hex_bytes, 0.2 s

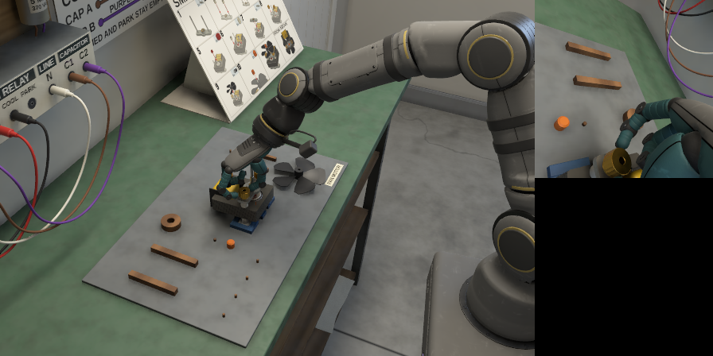R -22 674 776, 3 100 -2, -97 2 -25, 12, tips 9 22 91, 21 55 92, 6 37 59. Base. Camera 1608, 2 63 77, 100 -3 0

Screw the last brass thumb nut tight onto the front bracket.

800800800800800800EC780A8267F48017DC7F5800800800800800800
